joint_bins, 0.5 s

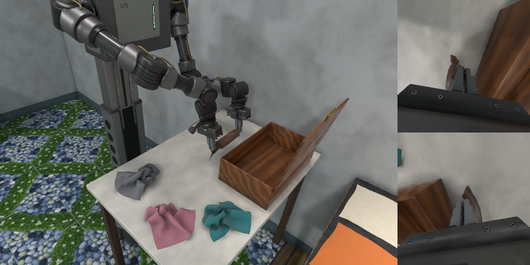R joints 70 -10 -111 57 -55 -15 67, 531 61 109, 17 10 -98, -99 -1 -17, 5. L joints 14 -1 9 90 -25 -95 -73, 528 270 108, 16 0 -99, 99 1 16, 4. Torso joints 945. Base. Camera 1098 -664 822, -55 61 -57, 72 69 4

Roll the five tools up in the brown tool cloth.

127 121 128 110 131 134 122 14 136 132 128 118 127 133 126 0 128 128 128 128
